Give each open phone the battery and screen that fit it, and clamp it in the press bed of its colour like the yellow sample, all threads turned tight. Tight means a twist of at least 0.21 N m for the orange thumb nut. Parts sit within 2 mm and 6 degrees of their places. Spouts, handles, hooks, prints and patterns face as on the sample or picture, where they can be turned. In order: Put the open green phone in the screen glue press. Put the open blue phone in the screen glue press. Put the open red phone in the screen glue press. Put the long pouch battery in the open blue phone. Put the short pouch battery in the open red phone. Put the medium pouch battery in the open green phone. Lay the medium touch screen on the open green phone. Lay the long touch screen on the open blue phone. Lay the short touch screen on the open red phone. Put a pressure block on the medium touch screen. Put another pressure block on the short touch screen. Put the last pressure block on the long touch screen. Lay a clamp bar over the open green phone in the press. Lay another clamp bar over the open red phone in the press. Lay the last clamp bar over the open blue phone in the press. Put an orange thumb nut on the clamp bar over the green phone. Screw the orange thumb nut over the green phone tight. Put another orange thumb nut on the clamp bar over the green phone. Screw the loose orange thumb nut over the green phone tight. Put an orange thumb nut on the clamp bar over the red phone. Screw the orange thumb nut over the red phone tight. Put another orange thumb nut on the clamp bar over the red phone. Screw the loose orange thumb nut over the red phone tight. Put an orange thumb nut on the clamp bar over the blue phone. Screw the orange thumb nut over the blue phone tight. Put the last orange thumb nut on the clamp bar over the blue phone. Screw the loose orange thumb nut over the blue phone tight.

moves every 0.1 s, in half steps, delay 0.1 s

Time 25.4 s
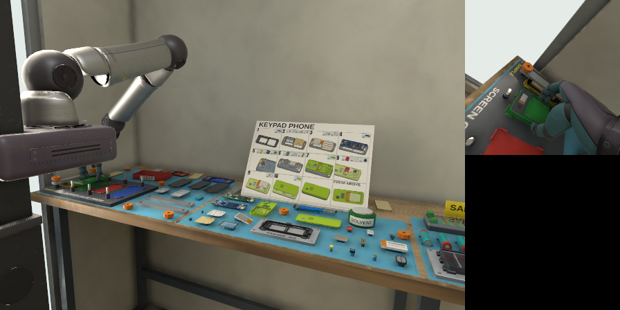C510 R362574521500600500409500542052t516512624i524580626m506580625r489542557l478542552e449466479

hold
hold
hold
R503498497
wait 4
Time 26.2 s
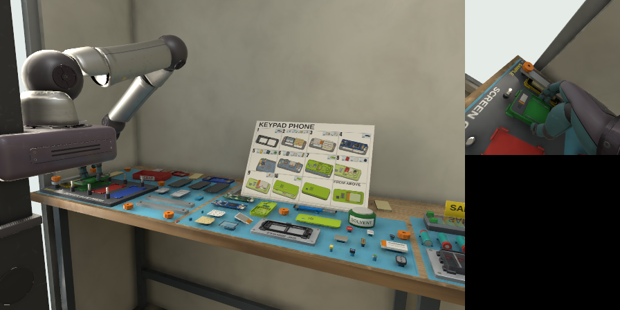C510 R362574520500600500409500542052t516512624i524580626m506580625r489542557l478542552e449466479

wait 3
R502504499
R502512499
R500520500
R499526498
R499524498
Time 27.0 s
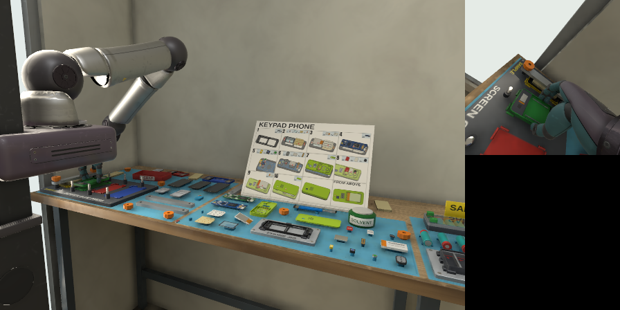C510 R362576521500600500409500542052t516512624i524580626m506580625r489542557l478542552e449467480

R501520497
R504512498500502500500
R504506498
R501502497
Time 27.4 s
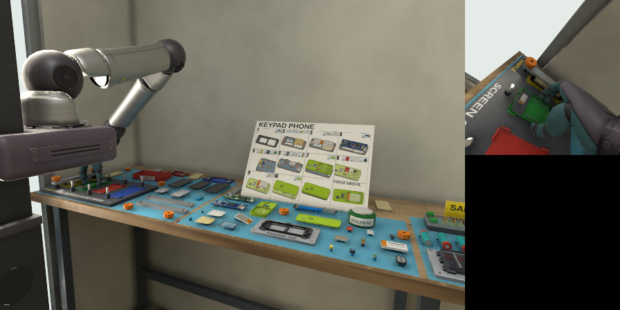C510 R362579521500600500409500542052t516512624i524580626m506580625r489542557l478542552e447469481

R498500496
hold
R501500497
hold
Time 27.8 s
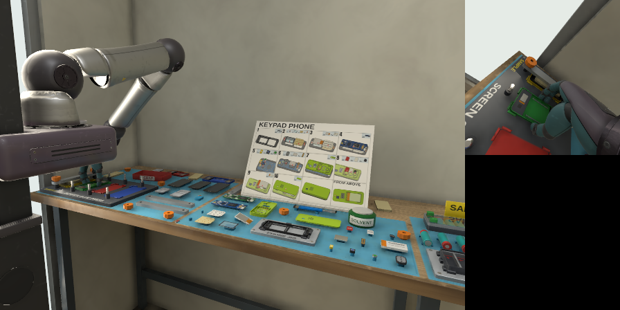C510 R362579521500600500409500542052t516512624i524580626m506580625r489542557l478542552e447468482

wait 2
Rt501506499i500496499m500497500
Rt500502500i500499500m500499500
Rt500499500i500501500m500501500
Rt500497500i500503500m500503500
Rt500495500i500505500m500505500
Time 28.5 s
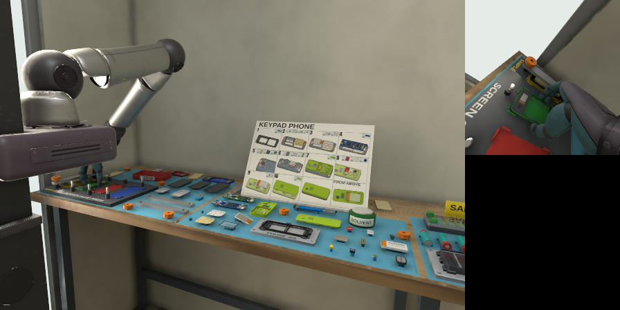C510 R362579521500600500409500542055t516511624i524581625m507581625r489542557l478542552e447468482

Rt500495500i500507500m500506500r500498503l500499501
Rt500498500i499507500m500506500r500498506l501497503
Rm500505500l500499503
R499498498r501500504l501498503
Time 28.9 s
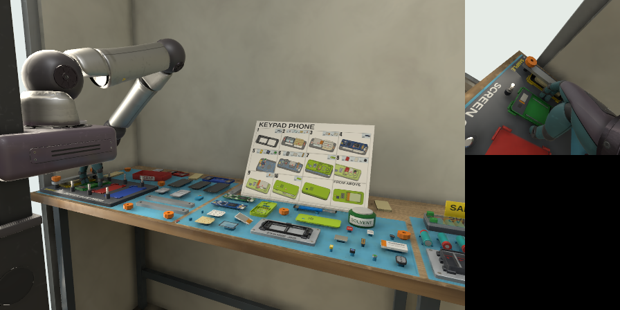C510 R363580521500600500409500542066t515506624i524588625m507587625r490540561l478540554e447468482

R499488498i500499500l501498503
R501474497i500498500r500500502l501499503
R504444498m500499501r500500502
R513418500500502500500m500498500
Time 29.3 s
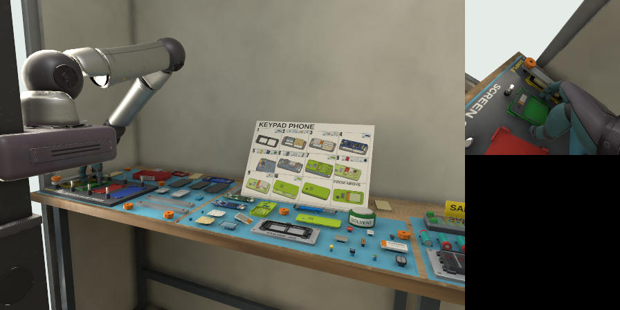C510 R362578521500600500409500542066t515507624i523588625m507590625r490540564l479538558e447468481

R545410512500512500500m500497500r500500501l500500501
R581418523500522500500
R617444535500536500500l500501501
R636468539500544500500
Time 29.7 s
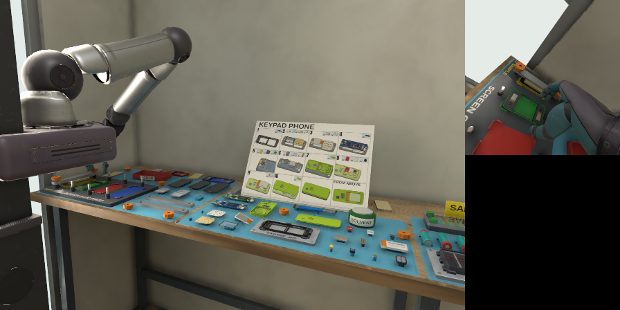C510 R370565523500600500412500548065t516507624i523587625m507587625r490540566l479538559e453462474

R645486544500550500500
R648494545500554500500
R650496546500558500500
R650498546500562500500
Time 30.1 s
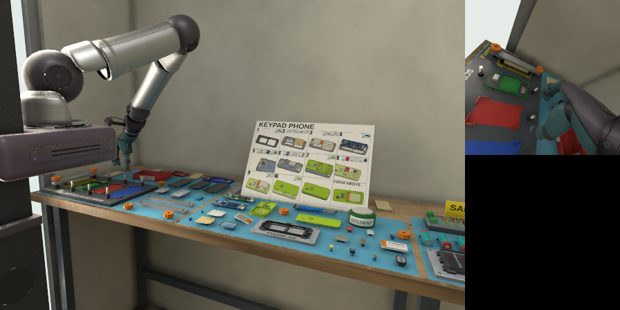C510 R391563530500600500428500569065t516507624i523587625m507587625r490540566l479539559e460456464

R650498546500564500500
R650498544500564500500
R650496546502564499500
R650498546502564499500
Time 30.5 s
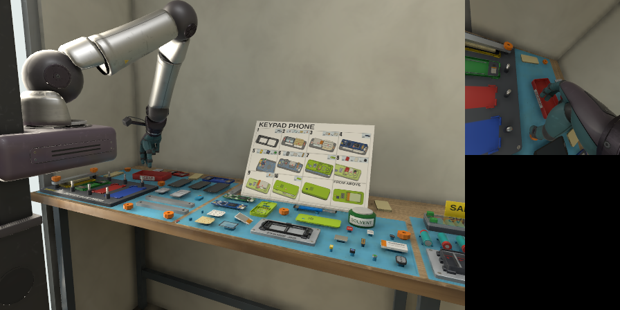C510 R414563537499600499455501589065t516507624i523587625m507587625r490540566l479539559e459449460

R650496546501566497500
R650496546501566497500
R650496546501564497500
R650496546502562499500
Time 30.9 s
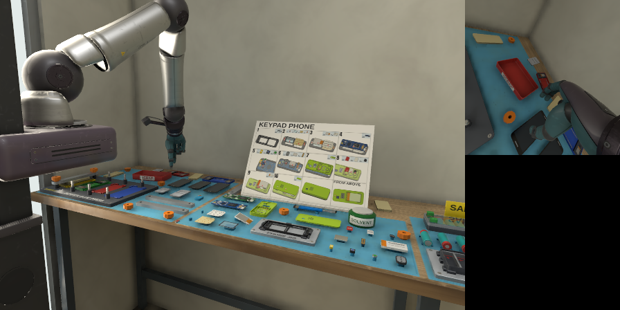C510 R437563544500600499488501599065t516507624i523587625m507587625r490540566l479539559e453443461

R650496546502560499500
R650498546500556500500
R648504545499554498500e506538528
R643512543499548498500e513550529
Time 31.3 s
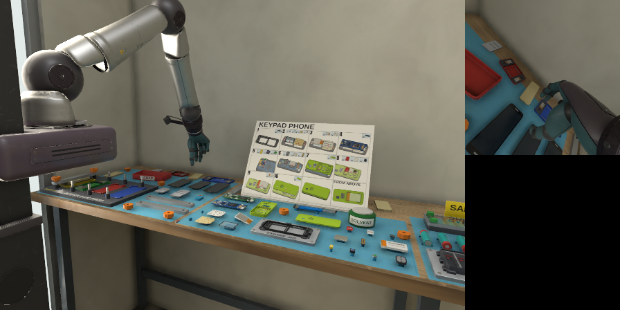C510 R460563552499600500519500598065t516507624i523587625m507587625r490540566l479539559e450444465

R620524536501540497500e514556531
R591534527501528497500e512556527
R556534516502516499500e508546523
R530530508e504534518
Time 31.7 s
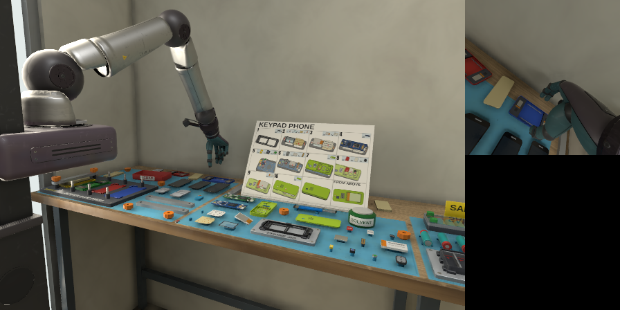C510 R478566557500600499539501592065t516507624i523587625m507587625r490540566l479539559e453452469

Re501520513
R504510500
R501504497
hold
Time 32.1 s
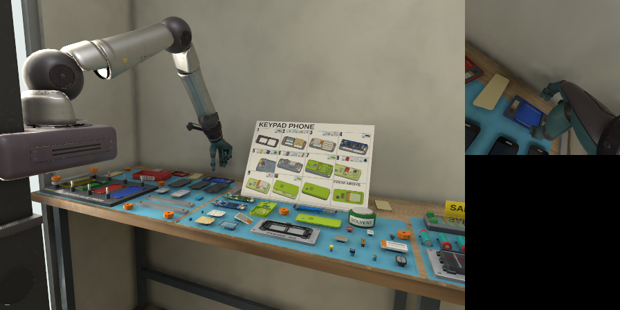C510 R480570558500600500541500591065t516507624i523587625m507587625r490540566l479539559e453456471

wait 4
R500508496
R500520496
R502540495
R500556496500502500500
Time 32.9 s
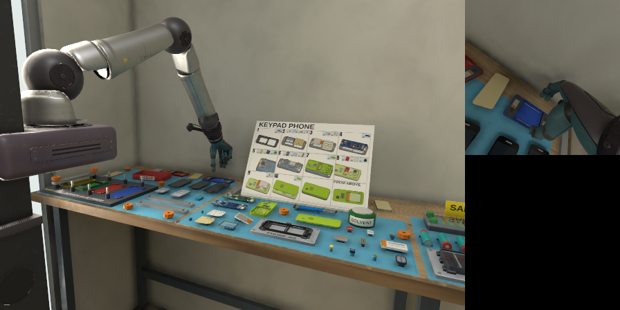C510 R481571558500600500541500591065t516507624i523587625m507587625r490540566l479539559e453456472

R500560496
R499554498
R499538498
R501524497
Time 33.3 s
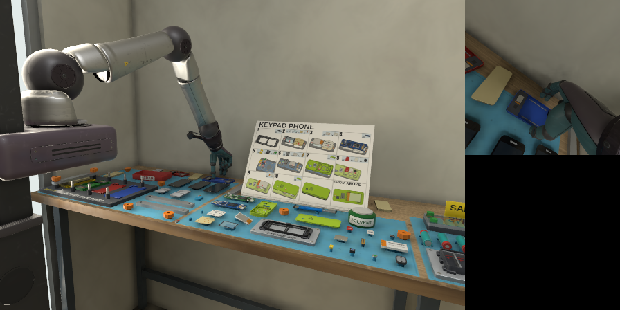C510 R481579557500600500541500591065t516507624i523587625m507587625r490540566l479539559e452462475

R499512498
hold
hold
hold
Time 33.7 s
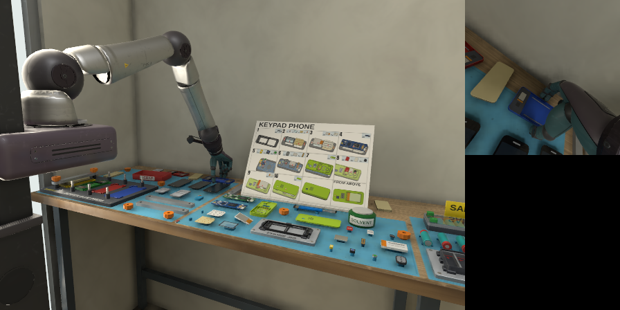C510 R481582557500600500541500591065t516507624i523587625m507587625r490540566l479539559e452464476

hold
Rt499506500i501495500m500495500
R499500498
Rt500505500i500495500m500495500
Rt500499500i500495500m499500500
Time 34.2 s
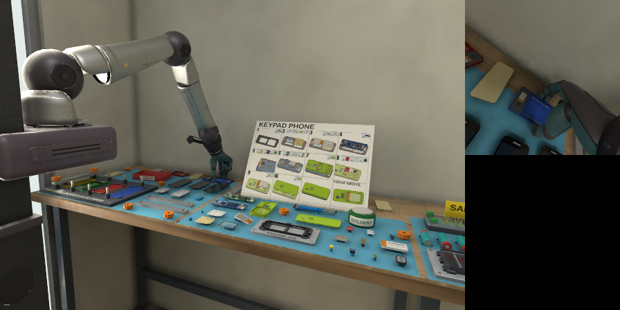C510 R481583558500600500541500591057t515510624i524583625m507583625r490540566l479539559e452464476

Rt500503500i500499500m500499500
Rt501509500i500498500m500497500r500501498l500500498
Rr500500497
Ri499496500m500495500r500500497l501500497
Rm500495499r500500497
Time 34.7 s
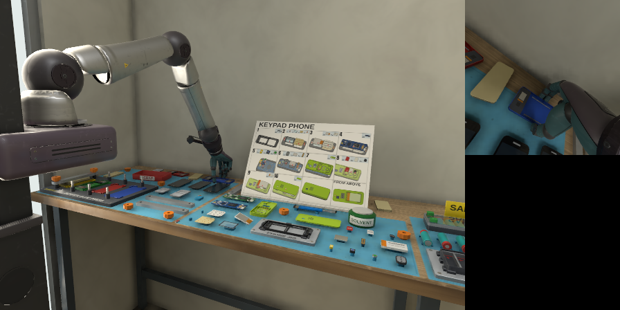C510 R481582557500600500541500591056t515512625i524583626m506583625r490540563l478539558e452464477

Rr500500497l501501498
R501498497t500508499r500500497l500500498
R501490497
R499478498r500501497l500500498
R499462498
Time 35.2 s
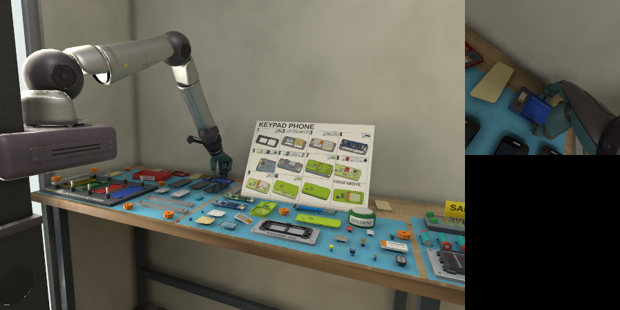C510 R481582557500600500541500591056t515512624i524583626m506583625r490540560l479540555e452464476

R493438494
R483412486500498500500r499501499l500501499
R461402472500490500500
R435408455500478500500
